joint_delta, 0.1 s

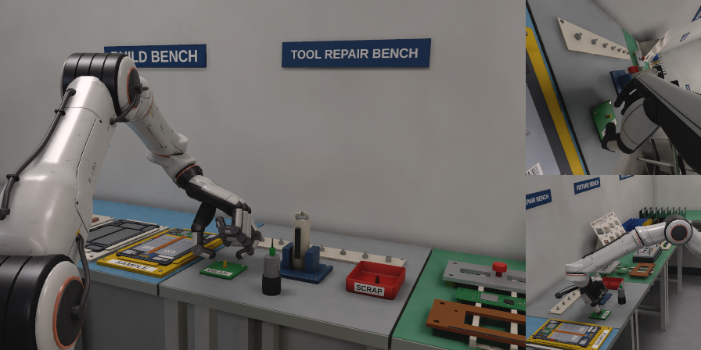R joints -19 44 71 -72 102 54, 671 54 25, -36 -18 -91, 43 -90 0, 25, tips 23 34 154, 24 99 156, 9 61 105, -14 57 94, -30 55 85. Torso joints 397. Camera -304 -425 422, 91 37 -18, 37 -93 1

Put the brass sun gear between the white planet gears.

R501498503501497501501t500500500i500500500m500500500r500500500l500501499
